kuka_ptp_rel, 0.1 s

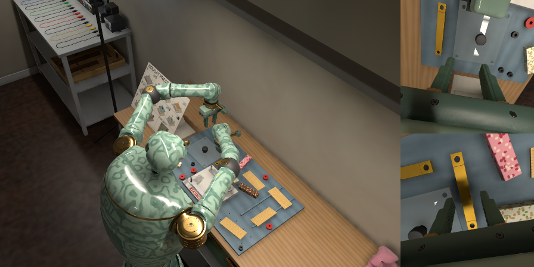R joints 104 -21 -115 46 123 -81 89, 564 129 926, 25 0 -97, 1 -100 1, 42. L joints 114 43 -97 84 140 -116 -10, 549 261 1062, 0 -1 -100, -100 1 0, 42. Torso joints 299. Base. Camera -317 -775 2354, 43 55 -71, 80 -59 2

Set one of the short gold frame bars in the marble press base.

R: PTP_REL {A1 0.03, A2 -0.04, A3 -0.01, A4 0.04, A5 -0.01, A6 -0.02, A7 0.09}
L: PTP_REL {A1 -3.37, A2 -0.33, A3 1.02, A4 -3.61, A5 -3.33, A6 2.07, A7 -4.32}
